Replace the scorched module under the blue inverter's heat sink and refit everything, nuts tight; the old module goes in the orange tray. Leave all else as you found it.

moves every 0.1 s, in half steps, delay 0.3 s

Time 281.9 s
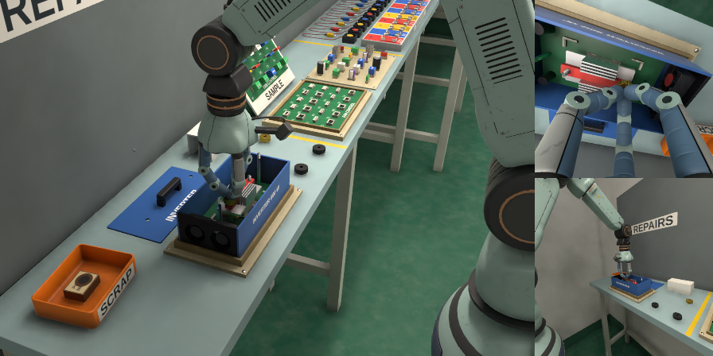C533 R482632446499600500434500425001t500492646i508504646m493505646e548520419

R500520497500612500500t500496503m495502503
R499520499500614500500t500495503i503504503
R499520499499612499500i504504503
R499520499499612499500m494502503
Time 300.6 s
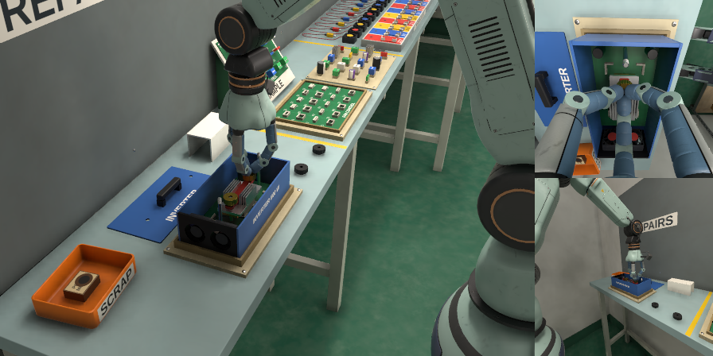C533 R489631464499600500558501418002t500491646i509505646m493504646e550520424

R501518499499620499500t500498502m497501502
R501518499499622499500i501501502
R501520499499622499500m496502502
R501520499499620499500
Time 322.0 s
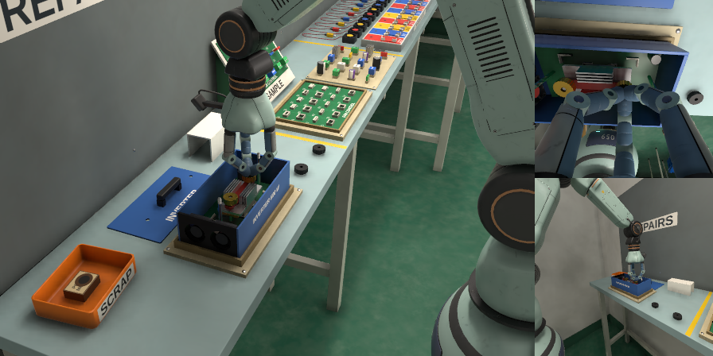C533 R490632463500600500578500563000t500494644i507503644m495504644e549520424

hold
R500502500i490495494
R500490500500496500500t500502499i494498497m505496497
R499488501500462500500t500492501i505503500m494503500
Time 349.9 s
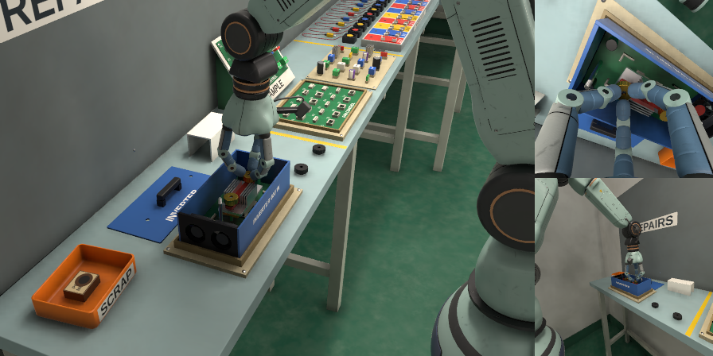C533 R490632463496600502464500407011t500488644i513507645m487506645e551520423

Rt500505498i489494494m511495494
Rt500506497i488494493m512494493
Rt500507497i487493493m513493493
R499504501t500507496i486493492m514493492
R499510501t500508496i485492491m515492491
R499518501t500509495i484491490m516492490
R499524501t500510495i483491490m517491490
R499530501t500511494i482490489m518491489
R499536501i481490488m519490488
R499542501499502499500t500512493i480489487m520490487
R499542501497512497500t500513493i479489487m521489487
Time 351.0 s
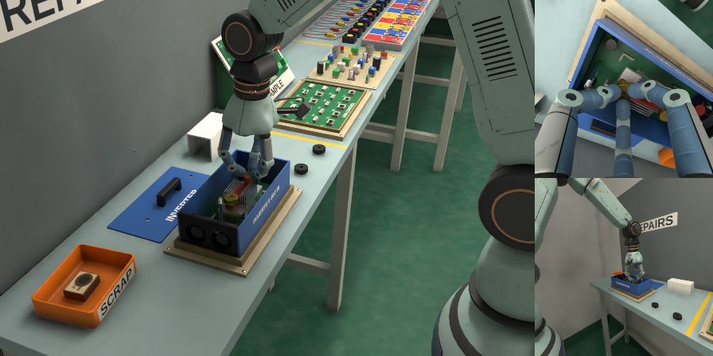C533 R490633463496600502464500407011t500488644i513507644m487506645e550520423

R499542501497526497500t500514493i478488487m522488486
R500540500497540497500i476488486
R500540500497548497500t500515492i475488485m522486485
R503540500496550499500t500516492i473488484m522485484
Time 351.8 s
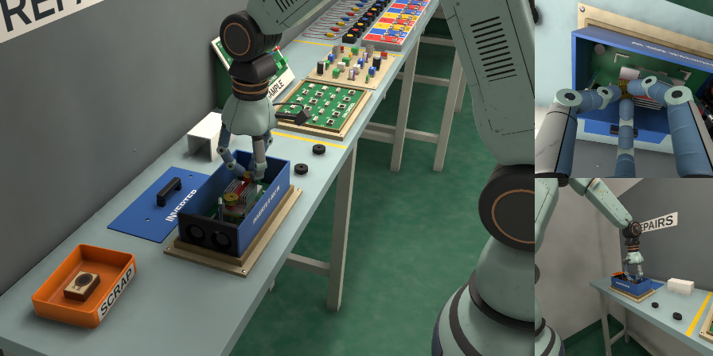C533 R489633464496600502434499424012t500488643i517503644m491510644e550520423

R496502502500490500500
Rt500518490i469490481m522481481
hold
hold
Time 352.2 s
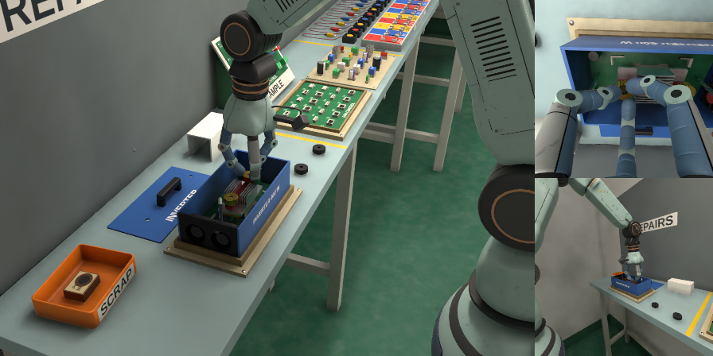C533 R489633464497600502424499436013t500488643i517501644m492511644e550520423

R500502500t500518489i471488480m523483480
R503498500t500515491i475490484m519485484
R503492500t500504497i488497494m507492494
R503482500t500493502i501504501m494500501
R501468501t500490503i505507502m490502502
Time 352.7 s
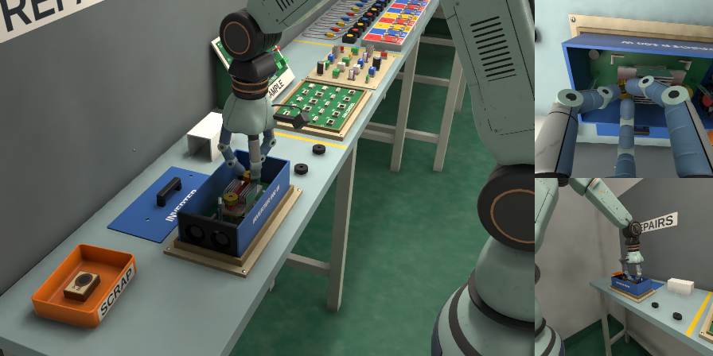C533 R489632464496600502425499434012t500487644i516501645m492510644e550520423

R496460507500504500500t500487504i510512504m485506505
R485460532499518499500t500481501i517515502m480510502
R475464558499534499500t500473500i523517501m474514501
R464480578497546500500t500472500i524515500m474514500
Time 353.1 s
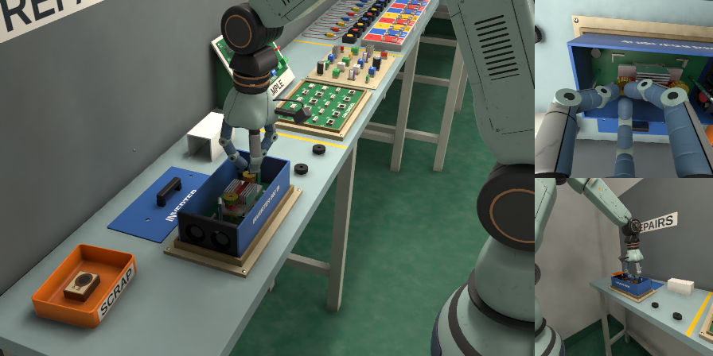C533 R490629464496600502425498434014t500483645i514504644m489508644e552519422

R458494589497552500500m482510500
R455500594499554499500
R457502596499554499500
R458502594499554499500i502501500
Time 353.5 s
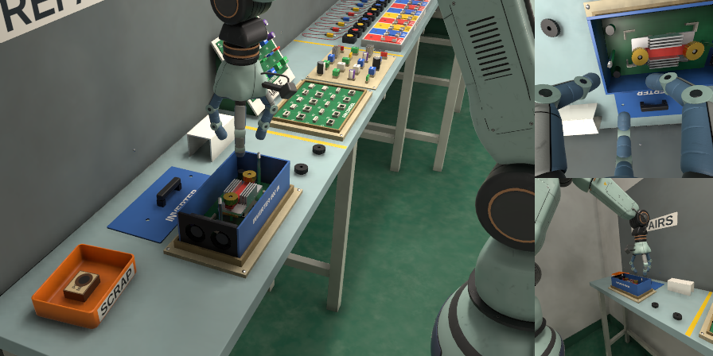C533 R485621475497600502412498453070t500456647i536521647m463521647e549521426

R458502594499556499500
R457502596501556499500
R458504594501552499500
R463520580500544500500
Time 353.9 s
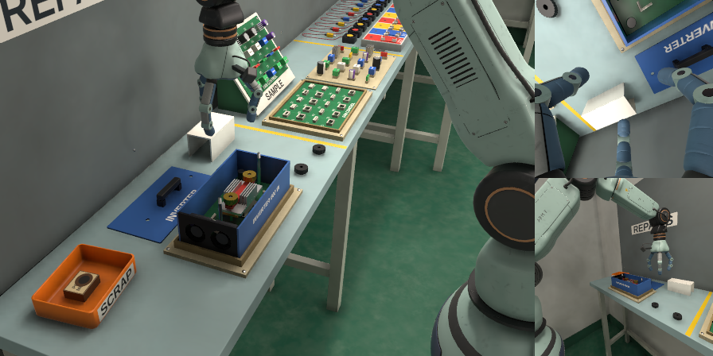C533 R475621495499600500400499492089t500447647i545526647m455526647e537532440

R472538561500534500500
R483542533501520501500
R493534510
R500518500
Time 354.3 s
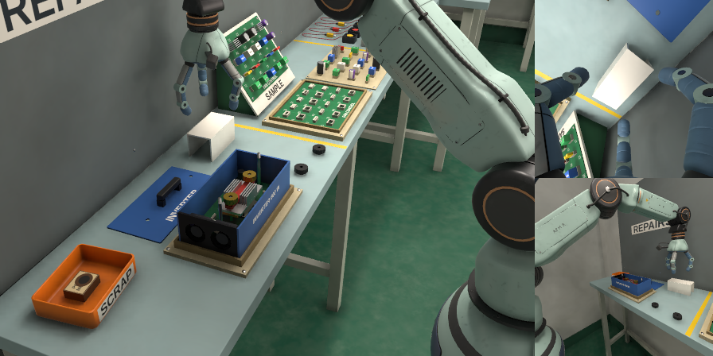C533 R467623515500600499405500530090t500447647i546527647m455526647e528550454

hold
hold
hold
R499518499
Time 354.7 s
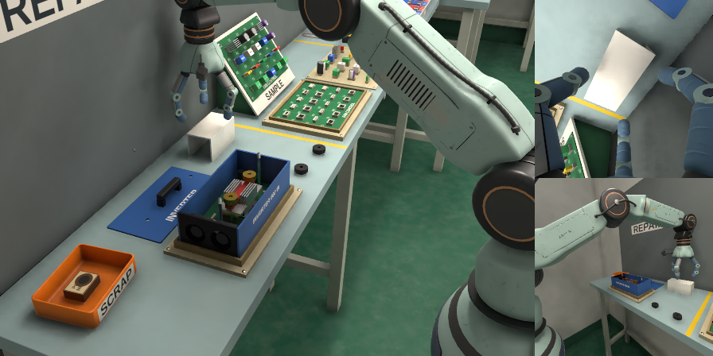C533 R465630519500600500408500539090t500447647i546527647m455526647e525557458

R500536500
R500540500
R501532499
R501520499
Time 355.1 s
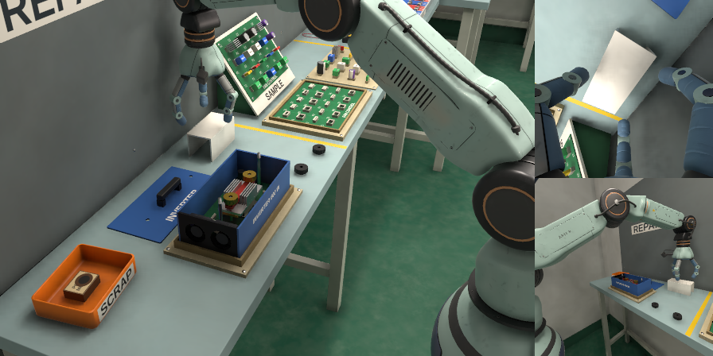C533 R465633519500600500408500539090t500447647i546527647m455526647e525557458

hold
hold
Rt500506500i495497500m505497500
Rt500502500i498499500m502499500
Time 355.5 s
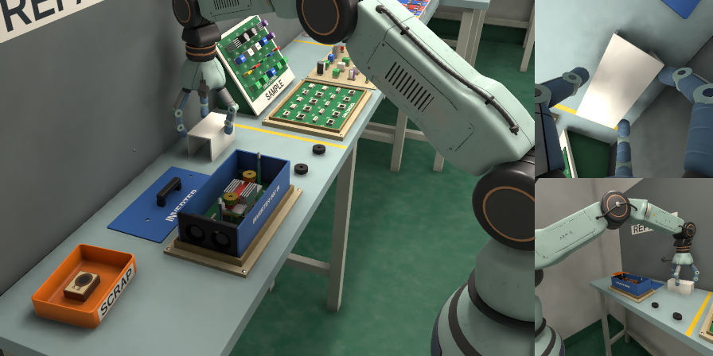C533 R465639519500600500408500539090t500447647i546527647m455526647e525558459

Rt500505500i494496500m507496500
Rt500505500m504498500
Ri496497500m504498500
Rt500505500i496498500m504497500
Rt500499500i499500500m504497500
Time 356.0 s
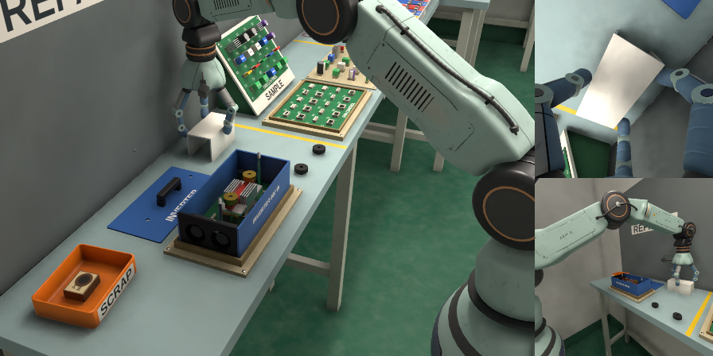C533 R465639519500600500408500539083t500450647i543525647m457525647e525558459

Rt500503499i496498499m504497499
Rt500507499i492495499m507495499
Rt500510498i490494498m508495498
Ri492494499
R500498500t500511498i494494498m508493498
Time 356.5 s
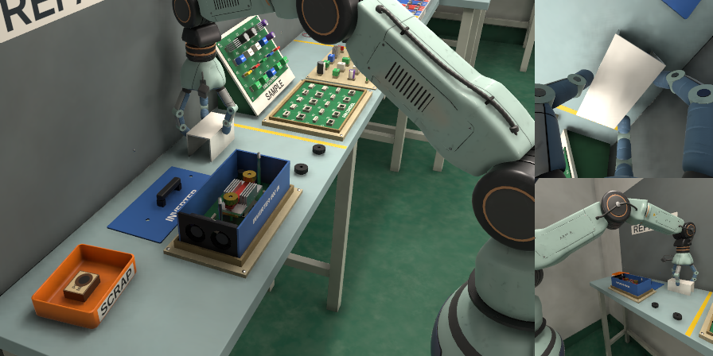C533 R465639519500600500408500539074t500453647i538523647m463522647e525558459

R500494500t500511499i495493499m507492499
R500488500t500510499m506492499
R500488500
R500492500
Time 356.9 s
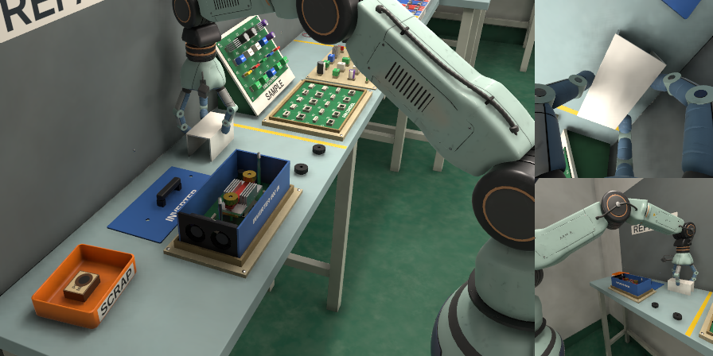C533 R465638519500600500408500539069t500455646i534522646m465522646e525558459

Ri496493499m505491499
hold
hold
R500480500
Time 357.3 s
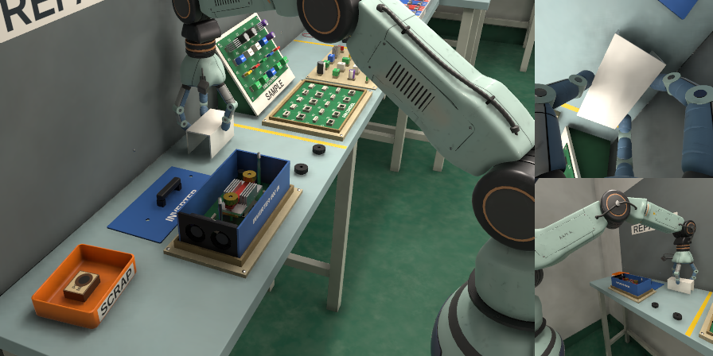C533 R465636519500600500408500539069t500454647i534521646m465522646e525558458

R500456500
R500428500i497493499m504491498
R501412493
R508410470
R516422444
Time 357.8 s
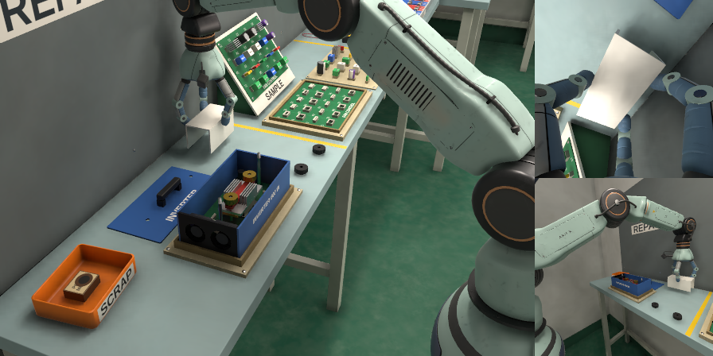C533 R465632519499600500408499539069t500454647i534521646m465521647e526556458

R523452418i498492499
R529480402
R532496396
R530498395
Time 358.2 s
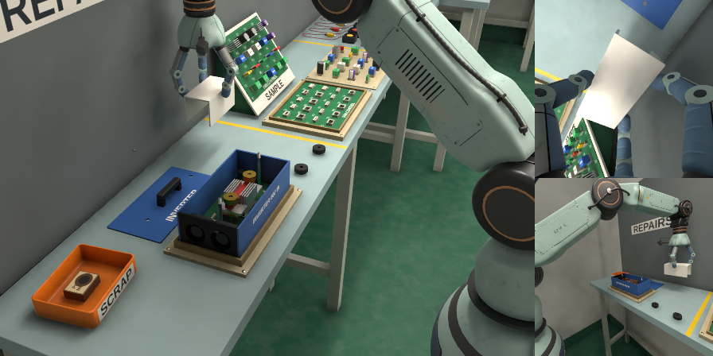C533 R467614513499600500408499539069t500454647i534521646m465521646e529547452

R530498395
R530500395
R530500395
R532502396
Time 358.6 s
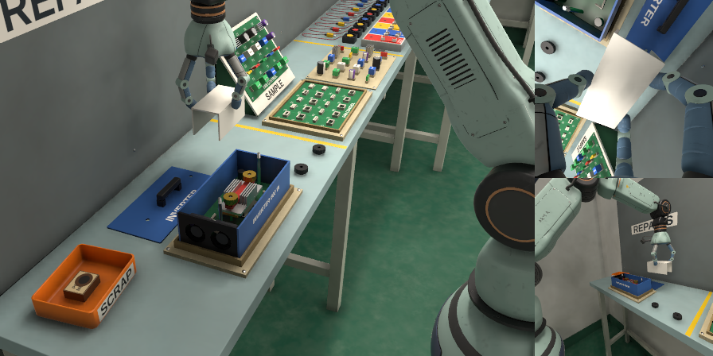C533 R473611491499600501408499539069t500453647i535520646m465521646e539530436

R528514404499500499500
R524532417
R515560451
R505580483
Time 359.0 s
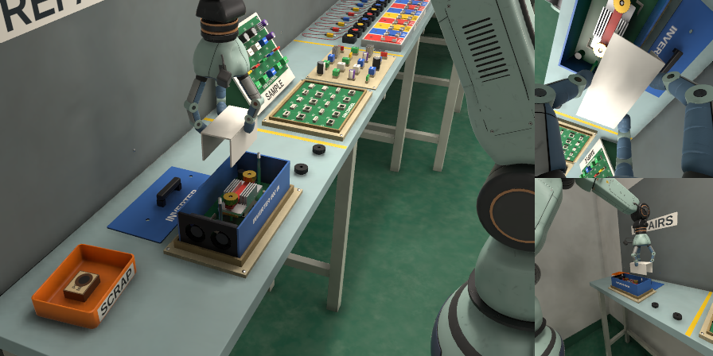C533 R480612468499600501408499539069t500453647i535520646m465521646e549520423

R500570500
R499546501
R500522500
hold
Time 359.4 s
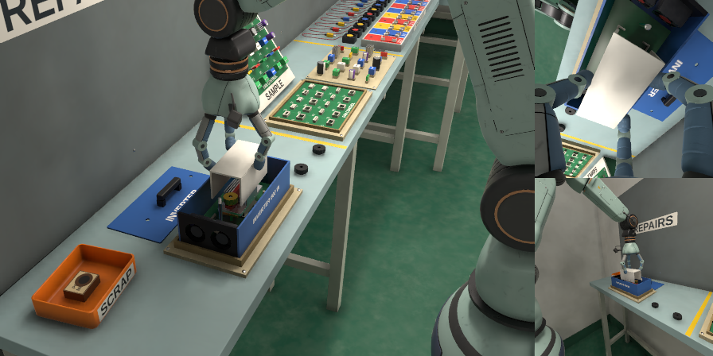C533 R483624456500600500408500539069t500453647i535520646m465521646e550519421

hold
hold
R501500501
R500502503499502499500
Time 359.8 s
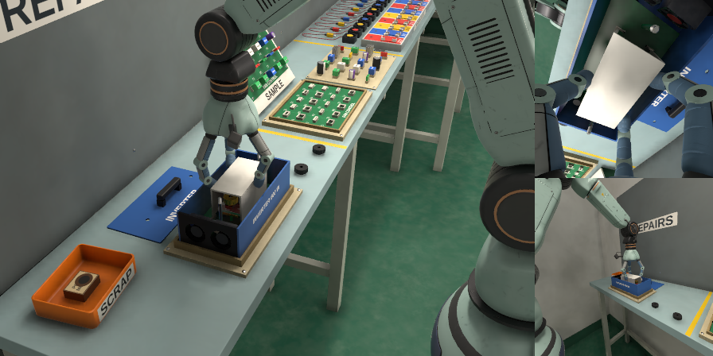C533 R483630456500600500408500539069t500453647i535520646m465521646e547521422

R500504503
R500506503
R500506503m503492499
R500508500
R500508500
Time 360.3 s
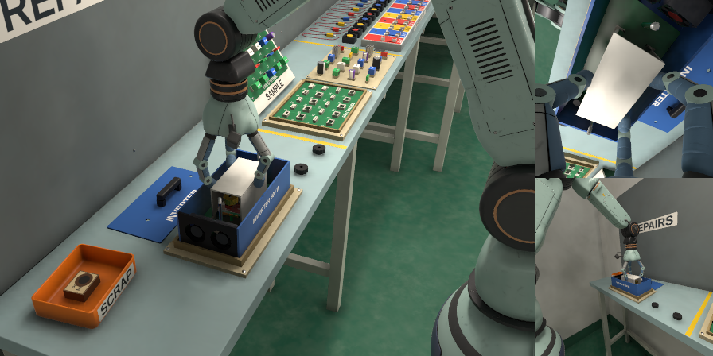C533 R483631457500600499408501540069t500453647i535520646m465521646e547521423

R500508500
R500508500
R500508500
R500506500
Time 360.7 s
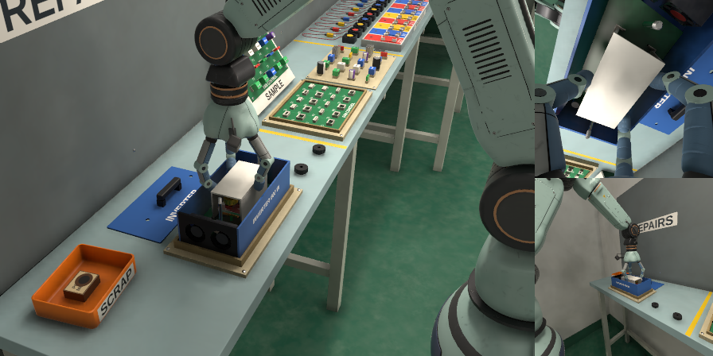C533 R483632457500600499408501540069t500453647i535520646m465521646e546522423

hold
hold
Rt500509499i498495499m503495499
Rt500503500i499498500m501498500
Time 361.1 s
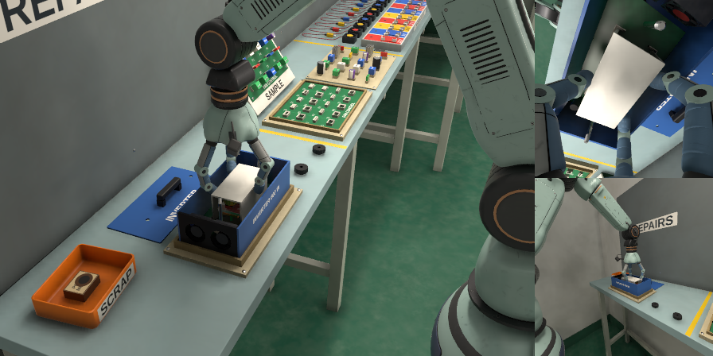C533 R483634457500600499408501540069t500453647i535520646m465521646e545522423

Rt500499500i501501500m499500500
Rt500497500i503502500m497501500
Rt500495500i505502500m495502500
Rt500494500i510505500m490505500
Rt500496500i508504500m492504500
Rt500501500i505503500m495502500
hold
R500498500
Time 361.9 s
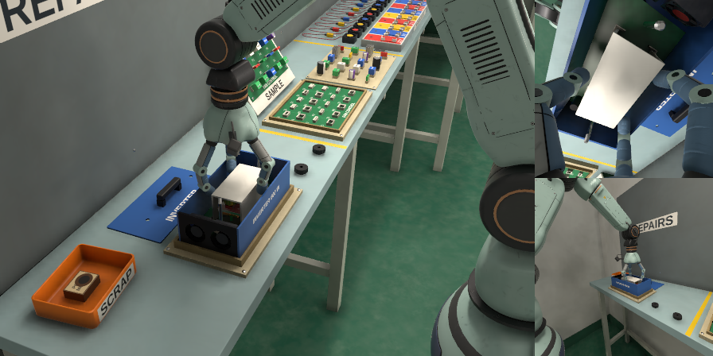C533 R483634457500600499408501540083t500447647i541524646m459524647e545522423

R500492500
R500480500
R496466502t500506499i495497500m505497500
R475458510t500512499i489494500m511494500
R450460517t500512500
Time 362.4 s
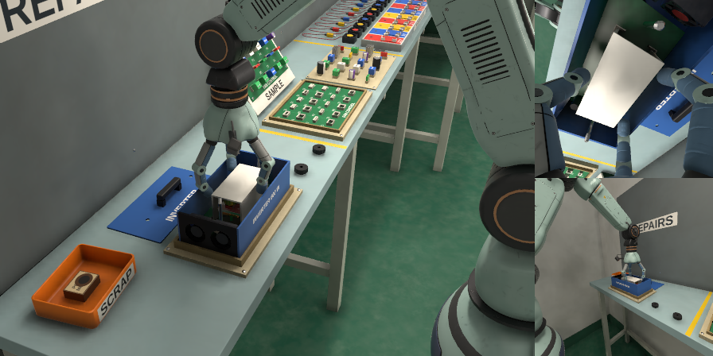C533 R483633457500600499408501540086t500449647i544525646m456525646e546522423

R425476524t500512500i490494500m511494500
R408492530
R401500532501498501500t500503499i495497499m505497499
R405506530t500504500i497498500m503498500
